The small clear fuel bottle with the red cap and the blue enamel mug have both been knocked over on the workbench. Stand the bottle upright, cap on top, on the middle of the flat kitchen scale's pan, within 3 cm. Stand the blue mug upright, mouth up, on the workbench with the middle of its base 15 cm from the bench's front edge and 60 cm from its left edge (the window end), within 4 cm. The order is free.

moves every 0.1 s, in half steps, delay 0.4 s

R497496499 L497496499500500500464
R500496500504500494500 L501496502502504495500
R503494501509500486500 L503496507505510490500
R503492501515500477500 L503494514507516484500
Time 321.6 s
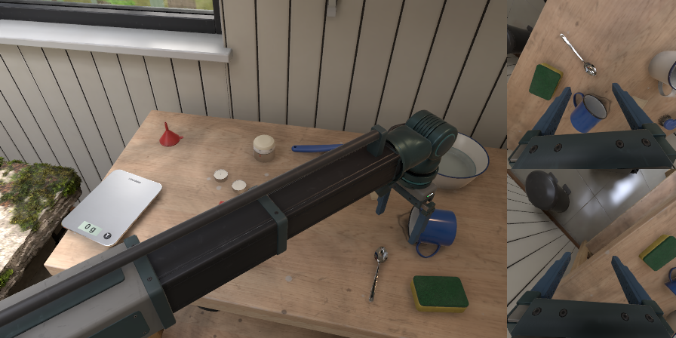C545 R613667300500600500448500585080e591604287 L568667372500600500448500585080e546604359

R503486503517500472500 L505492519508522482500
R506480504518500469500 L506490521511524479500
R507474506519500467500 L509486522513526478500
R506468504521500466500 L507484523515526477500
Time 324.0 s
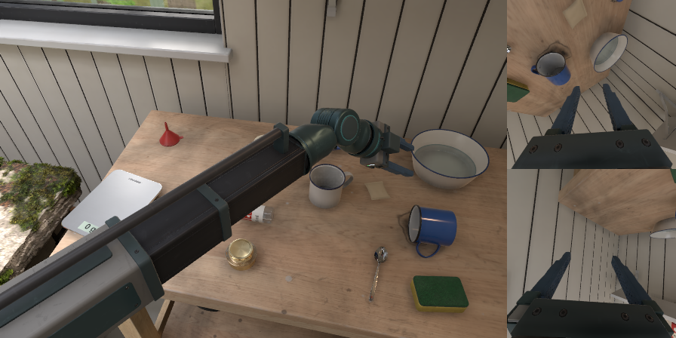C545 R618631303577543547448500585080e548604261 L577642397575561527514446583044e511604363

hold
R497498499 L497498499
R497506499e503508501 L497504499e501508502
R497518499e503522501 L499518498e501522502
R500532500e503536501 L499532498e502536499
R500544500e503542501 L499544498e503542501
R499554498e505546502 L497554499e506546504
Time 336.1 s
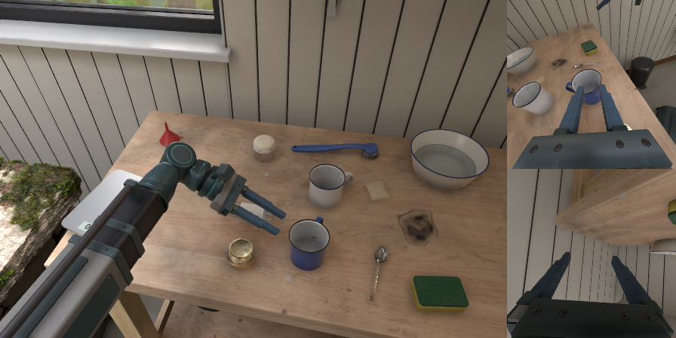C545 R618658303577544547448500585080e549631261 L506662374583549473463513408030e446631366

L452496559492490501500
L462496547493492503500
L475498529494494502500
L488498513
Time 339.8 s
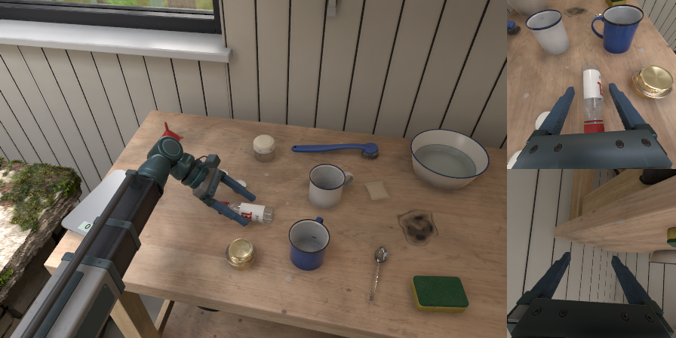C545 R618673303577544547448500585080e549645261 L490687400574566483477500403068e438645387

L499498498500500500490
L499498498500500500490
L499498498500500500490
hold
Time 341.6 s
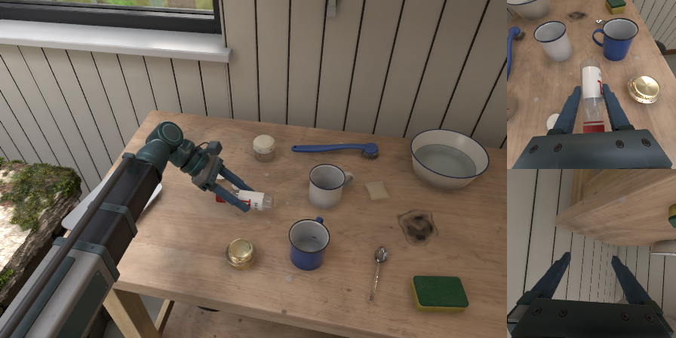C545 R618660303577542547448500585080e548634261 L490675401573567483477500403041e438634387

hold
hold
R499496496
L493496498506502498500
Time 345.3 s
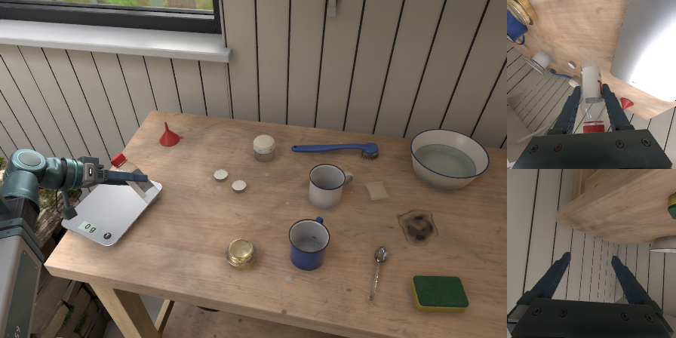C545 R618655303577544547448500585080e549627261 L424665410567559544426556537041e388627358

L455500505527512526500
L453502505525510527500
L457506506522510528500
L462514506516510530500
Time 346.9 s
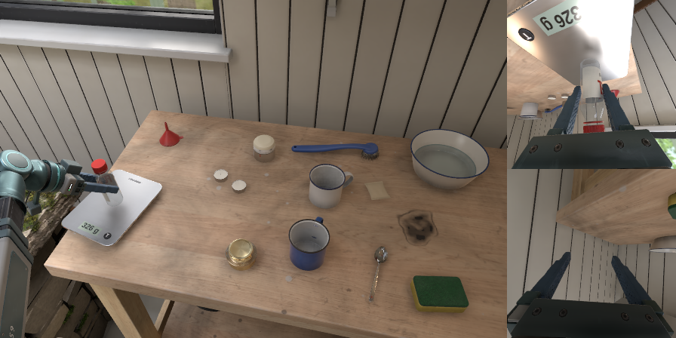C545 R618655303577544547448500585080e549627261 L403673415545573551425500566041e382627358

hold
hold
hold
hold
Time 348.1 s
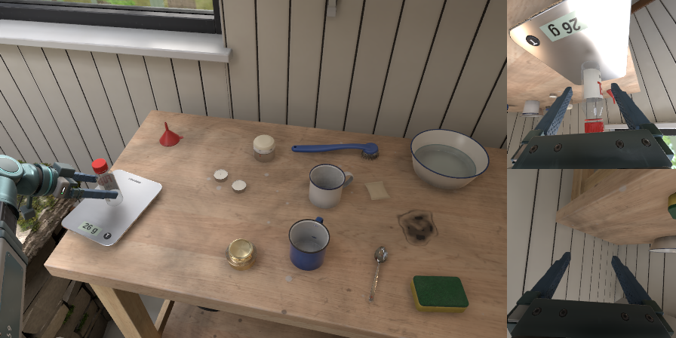C545 R618655303577544547448500585080e549627261 L400672411547570553425500566076e380627355

L487490483503500497500
L496496495
hold
hold
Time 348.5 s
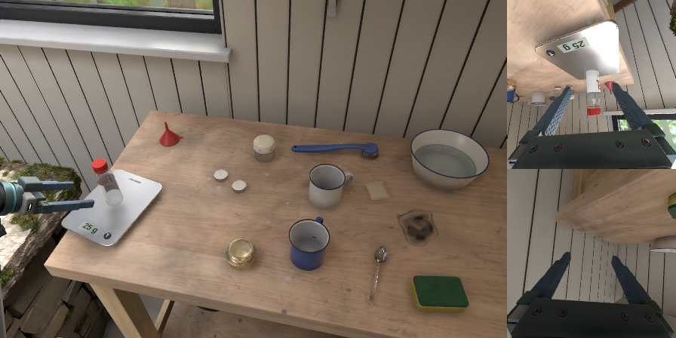C545 R618655303577543547448500585080e549627261 L390666400552561560425500566080e371627342

hold
hold
hold
hold
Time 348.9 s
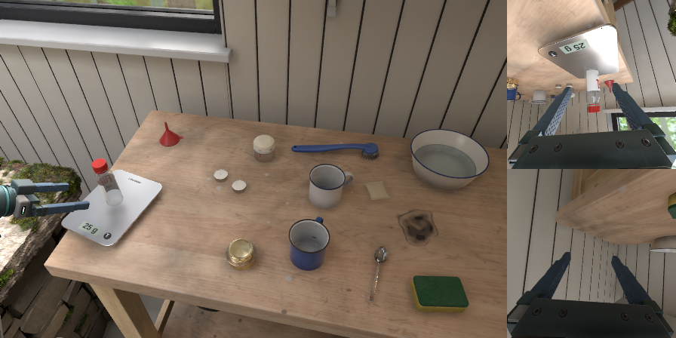C545 R618655303577544547448500585080e549627261 L389665399553560560425500566080e369627340

hold
hold
hold
hold
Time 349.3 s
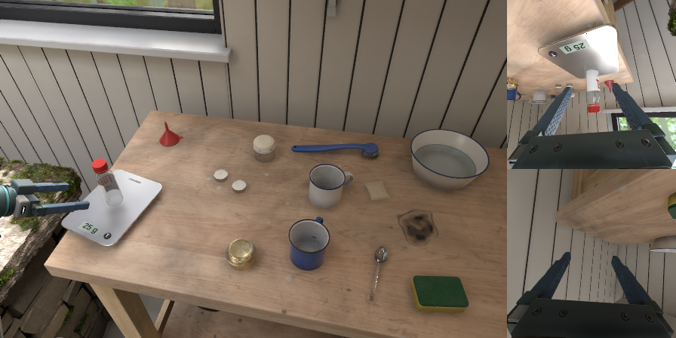C545 R618655303577544547448500585080e549627261 L389665399553560560425500566080e369627340

hold
hold
hold
hold
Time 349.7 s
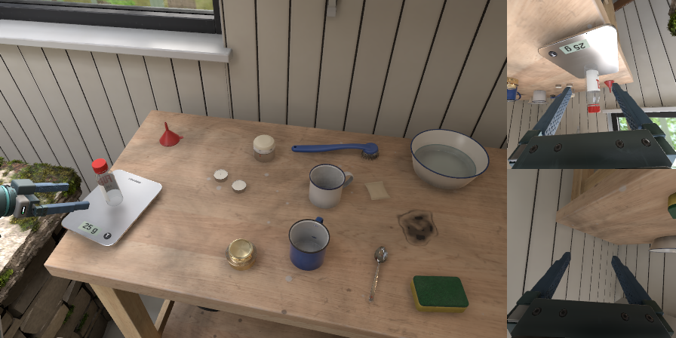C545 R618655303577544547448500585080e549627261 L389665399553560560425500566080e369627340

done
